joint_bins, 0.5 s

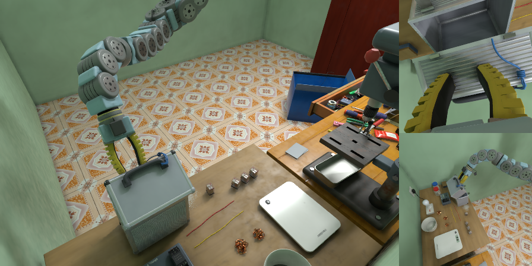R joints 96 24 -23 7 17 -27 -49, 599 -592 263, 63 -3 -78, 5 100 0, 38. Torso joints 293. Base. Camera 1074 -712 768, -62 45 -65, 60 80 -1

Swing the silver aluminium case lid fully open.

101 138 141 119 159 138 128 103 128 128 128 128
